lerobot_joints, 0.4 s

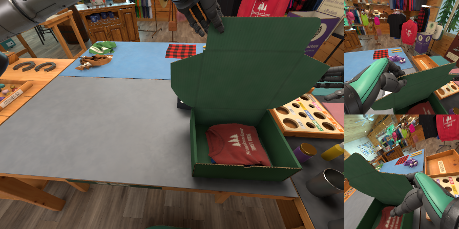R joints 71 84 -70 79 158 -57 -9, 524 -382 253, -2 91 -42, 100 2 0, 90, tips 15 -6 125, 21 99 125, 4 99 126, -13 99 122, -27 97 106. L joints 105 32 -75 100 67 -60 89, 553 -69 394, 10 -64 -76, -99 -2 -11, 0, tips 16 -38 124, 23 -51 125, 5 -50 125, -12 -49 122, -28 -49 109. Torso joints 253. Base. Head 6 40. Camera 134 8 506, 68 7 -73, 10 -100 -1
{"right_j1.pos": 71.2, "right_j2.pos": 84.0, "right_j3.pos": -70.1, "right_j4.pos": 79.4, "right_j5.pos": 158.3, "right_j6.pos": -56.6, "right_j7.pos": -9.0, "right_grip.pos": 94, "right_thumb_x.pos": 15.0, "right_thumb_y.pos": -6.0, "right_thumb_z.pos": 124.6, "right_index_x.pos": 21.0, "right_index_y.pos": 99.4, "right_index_z.pos": 125.4, "right_middle_x.pos": 4.1, "right_middle_y.pos": 99.0, "right_middle_z.pos": 125.6, "right_ring_x.pos": -12.8, "right_ring_y.pos": 99.3, "right_ring_z.pos": 121.5, "right_little_x.pos": -27.2, "right_little_y.pos": 97.4, "right_little_z.pos": 105.9, "left_j1.pos": 105.1, "left_j2.pos": 31.7, "left_j3.pos": -75.3, "left_j4.pos": 100.2, "left_j5.pos": 67.5, "left_j6.pos": -60.2, "left_j7.pos": 88.6, "left_grip.pos": 0, "left_thumb_x.pos": 16.1, "left_thumb_y.pos": -38.3, "left_thumb_z.pos": 123.8, "left_index_x.pos": 23.2, "left_index_y.pos": -50.6, "left_index_z.pos": 125.4, "left_middle_x.pos": 4.8, "left_middle_y.pos": -50.3, "left_middle_z.pos": 124.6, "left_ring_x.pos": -12.2, "left_ring_y.pos": -49.0, "left_ring_z.pos": 121.8, "left_little_x.pos": -28.0, "left_little_y.pos": -48.5, "left_little_z.pos": 108.9, "t1.pos": 253.1, "forward.pos": 0.0, "left.pos": 0.0, "turn_left.pos": 0.0, "pan.pos": 5.6, "tilt.pos": 40.2}

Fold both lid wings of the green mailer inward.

{"right_j1.pos": 69.5, "right_j2.pos": 89.1, "right_j3.pos": -70.5, "right_j4.pos": 85.7, "right_j5.pos": 160.9, "right_j6.pos": -52.9, "right_j7.pos": -9.9, "right_grip.pos": 94, "right_thumb_x.pos": 15.1, "right_thumb_y.pos": -6.1, "right_thumb_z.pos": 124.5, "right_index_x.pos": 21.0, "right_index_y.pos": 99.3, "right_index_z.pos": 125.4, "right_middle_x.pos": 4.1, "right_middle_y.pos": 99.2, "right_middle_z.pos": 125.6, "right_ring_x.pos": -12.7, "right_ring_y.pos": 99.5, "right_ring_z.pos": 121.5, "right_little_x.pos": -27.7, "right_little_y.pos": 99.4, "right_little_z.pos": 104.5, "left_j1.pos": 102.7, "left_j2.pos": 35.7, "left_j3.pos": -77.3, "left_j4.pos": 111.3, "left_j5.pos": 47.6, "left_j6.pos": -56.2, "left_j7.pos": 96.6, "left_grip.pos": 0, "left_thumb_x.pos": 19.0, "left_thumb_y.pos": -67.0, "left_thumb_z.pos": 110.2, "left_index_x.pos": 19.2, "left_index_y.pos": -33.1, "left_index_z.pos": 116.6, "left_middle_x.pos": 4.9, "left_middle_y.pos": -44.0, "left_middle_z.pos": 121.2, "left_ring_x.pos": -11.2, "left_ring_y.pos": -44.6, "left_ring_z.pos": 119.8, "left_little_x.pos": -27.9, "left_little_y.pos": -48.5, "left_little_z.pos": 108.9, "t1.pos": 253.2, "forward.pos": 0.0, "left.pos": 0.0, "turn_left.pos": 0.0, "pan.pos": 5.5, "tilt.pos": 40.2}
